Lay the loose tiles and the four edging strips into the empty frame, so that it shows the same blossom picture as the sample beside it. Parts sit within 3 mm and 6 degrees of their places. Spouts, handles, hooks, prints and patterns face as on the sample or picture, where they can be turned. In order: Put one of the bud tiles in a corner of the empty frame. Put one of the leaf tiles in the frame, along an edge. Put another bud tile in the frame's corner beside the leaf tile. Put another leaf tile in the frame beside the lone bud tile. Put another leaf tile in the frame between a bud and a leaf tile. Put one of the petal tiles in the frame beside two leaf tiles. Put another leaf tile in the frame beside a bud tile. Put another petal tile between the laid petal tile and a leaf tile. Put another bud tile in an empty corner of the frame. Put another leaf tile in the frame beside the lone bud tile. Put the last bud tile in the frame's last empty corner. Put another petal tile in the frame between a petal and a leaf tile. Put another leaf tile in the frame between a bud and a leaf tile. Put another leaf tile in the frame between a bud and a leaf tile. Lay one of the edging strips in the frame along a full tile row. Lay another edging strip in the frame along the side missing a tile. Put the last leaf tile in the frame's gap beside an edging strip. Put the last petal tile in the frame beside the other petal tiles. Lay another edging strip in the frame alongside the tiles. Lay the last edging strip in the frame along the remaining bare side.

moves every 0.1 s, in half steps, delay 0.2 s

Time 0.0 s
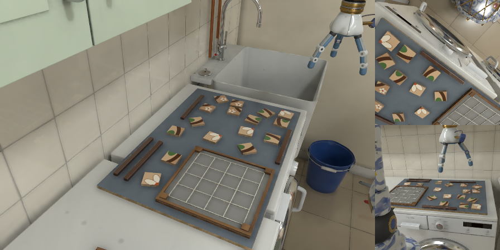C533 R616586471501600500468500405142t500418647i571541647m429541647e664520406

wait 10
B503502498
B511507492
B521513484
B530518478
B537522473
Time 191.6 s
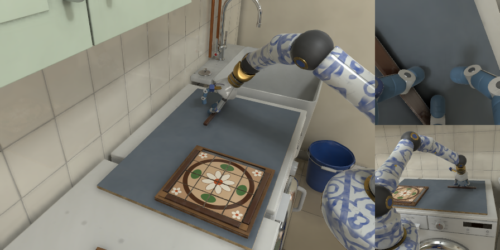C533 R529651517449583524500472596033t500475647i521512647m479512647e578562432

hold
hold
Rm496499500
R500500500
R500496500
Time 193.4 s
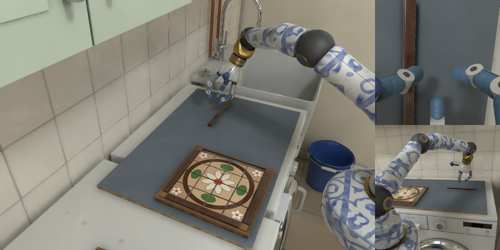C533 R533640515461592493439480576037t500474647i523513647m477514647e584567444

R505500492510434485500
R505500490512434488500
R507500489514434489500
R505500490517436490500
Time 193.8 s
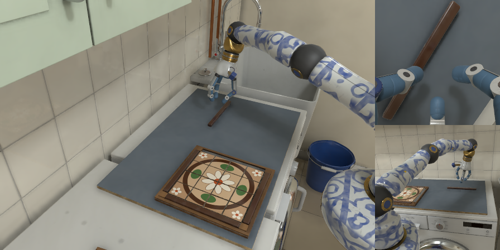C533 R535640514480597483408487537037t500474647i523513647m477514647e586580453

R501498495518434491500
R500498500516436492500
R498502504517440494500e477494477
R496506505517446497500
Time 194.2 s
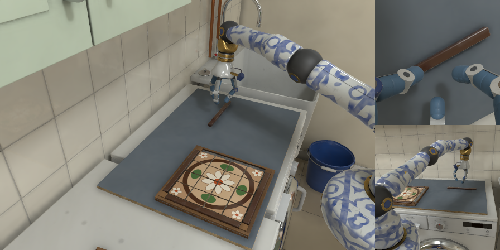C533 R536640512494599489401493488037t500474647i523513647m477514647e584581451

R498508501513460499500
R502510499507474500500
hold
R500502500502498499500
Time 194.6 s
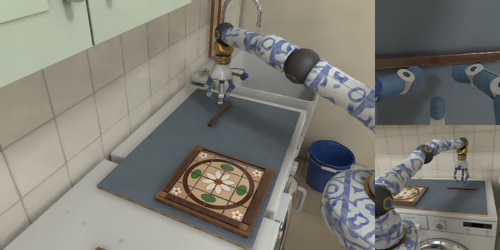C533 R536641513500600498413499451037t500474647i523513647m477514647e579579446

hold
hold
R500504500500536500500
R500512500500572500500
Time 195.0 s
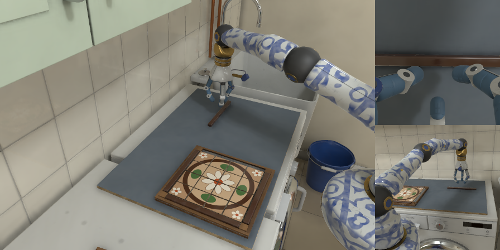C533 R536642513500600500416500447037t500474647i523513647m477514647e579577444

R501520497500594500500
R501524497500602500500e486512488
R501526497499604498500e488520491
R502526499499590498500e491518496
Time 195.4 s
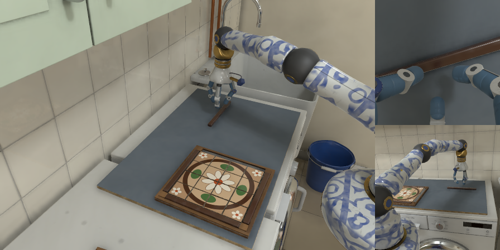C533 R536644513500600500401500487037t500474647i523513647m477514647e578578443

R502530499500556500500
R499528498t500503500i497498500m503498500
R500522500t500505500i495497500m508496500
R501514502500500500500t500505500m505497500
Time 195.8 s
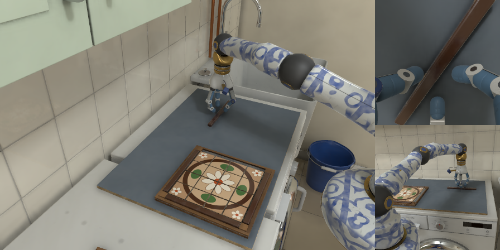C533 R536650513501600500412501547037t500474647i523513647m477514647e575582442

R500506500t500505500i495497500m505497500
Rt500505500i495497500m504497500
Rt500502499i496498498m504498498
Rt500502499i497498498m505497498
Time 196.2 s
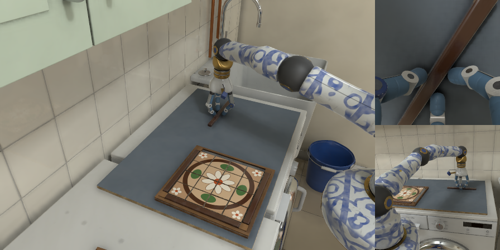C533 R536654513501600500412501548026t500479647i519511647m482511647e575583442

Rt500504498i496497498m507496497
Rt500505499m504497499
hold
R500496500t500504499i498497499m501497500
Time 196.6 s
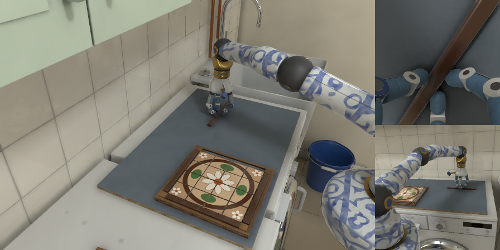C533 R536654513501600500412501548021t500480646i516510646m485509646e575583442

R500490500
R500484500
R501478497500498500500
R501468483500488500500
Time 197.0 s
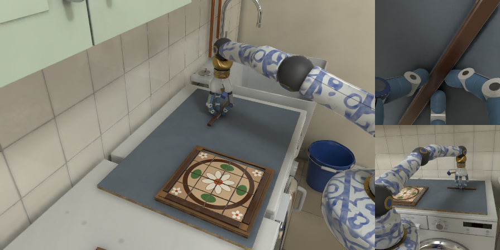C533 R536653513501600500412501548020t500481647i515509646m485509647e575583442

R502460461501476502500
R503462432502462503500
R505472413502448503500e486422408
R505484396499438503500i499496499m501496498
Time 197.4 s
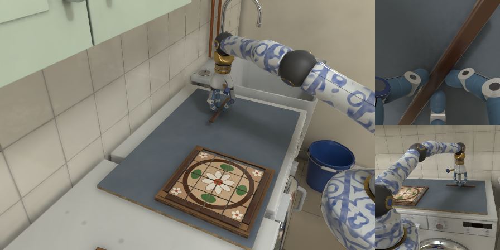C533 R536647509500600500408500540020t500481647i515509646m485509647e574576437

R506494391499434503500
R507498388499432503500
R506498391499434503500
R505498389499434503500e529444436
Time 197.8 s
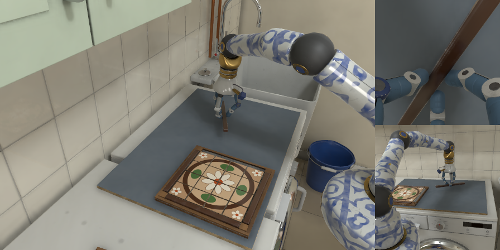C533 R537644488496600500400496498020t500480647i515509646m485509646e573559417

R505498389497434502500e533450443
R505498389497434502500e536454452
R506498391497434502500e539458460
R506504398496438500500e534466468
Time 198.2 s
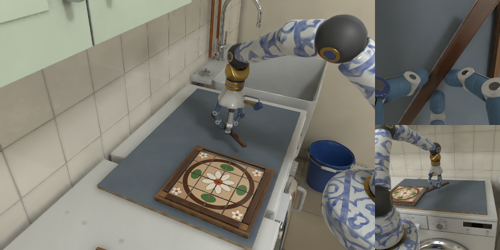C533 R538644465494600497413493451020t500480647i515509646m485508646e580546404

R504510414496448500500e523478477
R501516436496462500500
R503518458497474499500
R502512480
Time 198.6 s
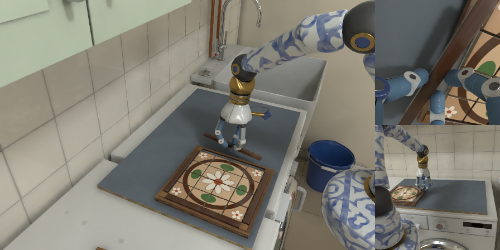C533 R539645443495600492443491418020t500480647i515509646m485508646e587538396

hold
hold
hold
hold
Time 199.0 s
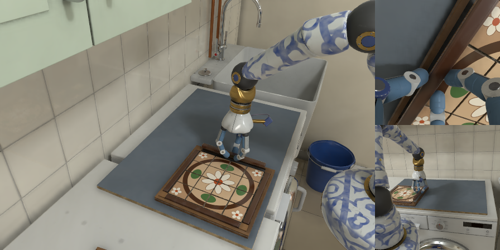C533 R539647437496599491453490412020t500480647i515509646m485508646e587538395

R500504500498498497500
R501510497496496493500
R501512497
R502510499498498497500
R502506499
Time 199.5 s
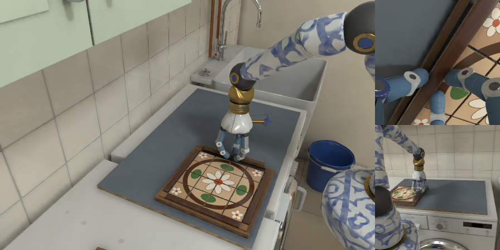C533 R539648437498599489454490412020t500480647i515509646m485508646e586539395

R500504500
R498502501500502500500
R497502502i499498500m501498500
Rt500501500i500499500m500499500
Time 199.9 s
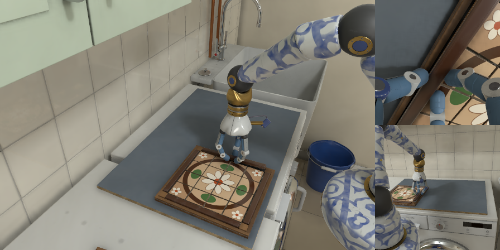C533 R539650437500599488454490412020t500480647i515509646m485508646e585540396

Rt500499500i501500500m499500500
Rt500498500i501500500m498500500
Rt500497500i502501500m498501500
R501502502t500497500i503501500m497501500
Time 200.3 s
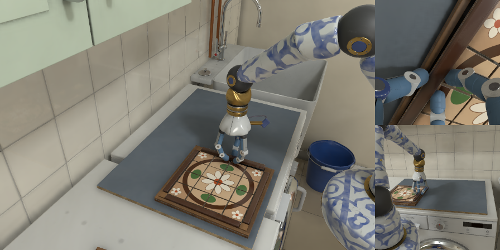C533 R539650437500599488454490412021t500480647i516509647m485509646e584541396

Rt500494500i506503499m493503500
Ri505502500m492504501
R500496500t500497500m492504501
R500486500m493504502
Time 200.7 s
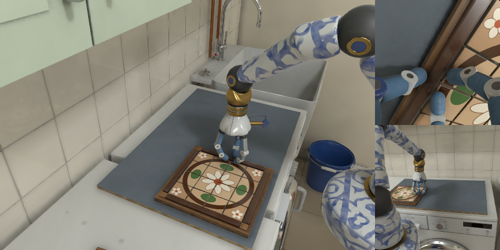C533 R539650437500599488454490412026t500477647i518511646m484510646e584541396

R499478498503478501500t500501500i501501500m497502501
R499472498507444503500m501500500
R498470497509418506500e524480497
R498470497511402507500m502499500e527480498
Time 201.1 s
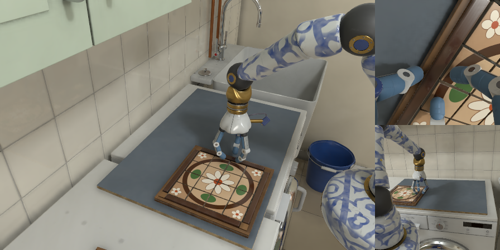C533 R539648437500599489459490409037t500474647i522512646m476514647e586539396

R500474496511398507500m501499500e528478499
R500480496510406505500
R500490496507434503500
R501496497504468502500
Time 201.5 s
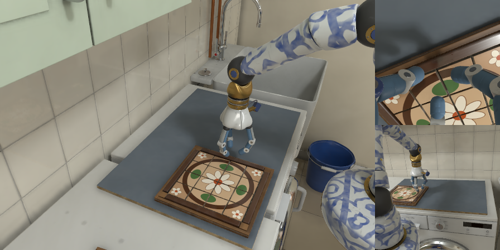C533 R538642437501600497525497403035t500475647i522513646m478513647e591535396

R500498500
hold
hold
hold
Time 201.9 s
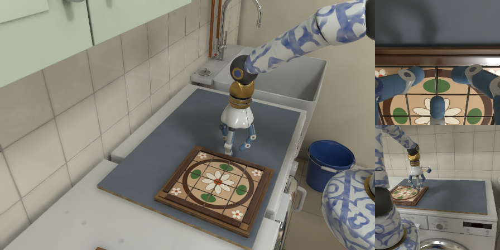C533 R538640436499600500554501416035t500475647i522513646m478513647e594533396

hold
hold
R500502500
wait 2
R502488503
R508428514t500494500i505503500m495503500
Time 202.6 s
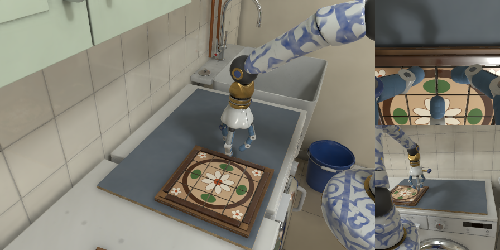C533 R538640436499600500553501415035t500475647i522513646m478513647e594533396

R515374528t500488500i510506500m490506500
R525386548t500484500i514508500m486508500
R529434560t500488500
R521472550i507504500
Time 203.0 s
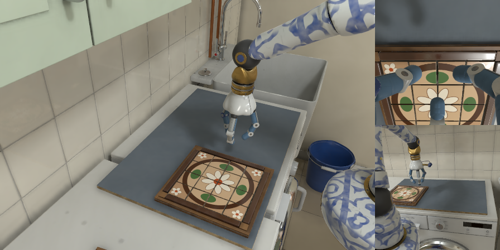C533 R540627439499600500553501415044t500469647i526515646m474515647e601529397

R515488533e496504505
R509496515e495504499
R503500505e497502499
hold
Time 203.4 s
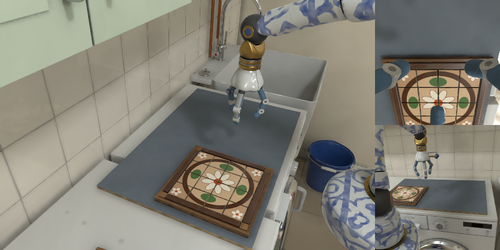C533 R545618449499600500553500415068t500457647i537521646m463521647e604528400

hold
hold
hold
hold
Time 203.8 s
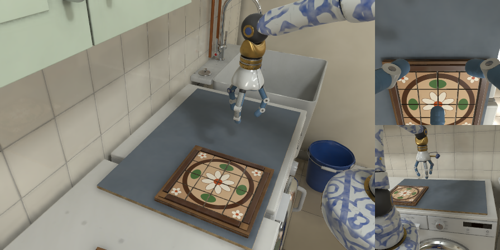C533 R545618450499600500553500415069t500457647i537521646m463521647e604528400

hold
hold
hold
hold
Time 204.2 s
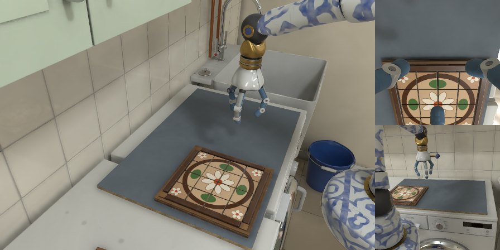C533 R545618450499600500553500415069t500457647i537521646m463521647e604528400

hold
hold
hold
hold
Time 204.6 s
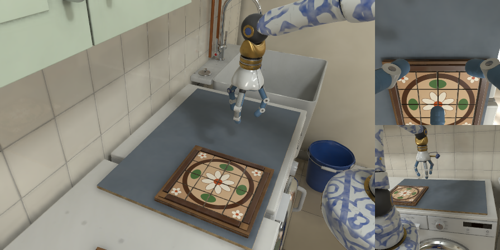C533 R545618450499600500553500415069t500457647i537521646m463521647e604528400

done
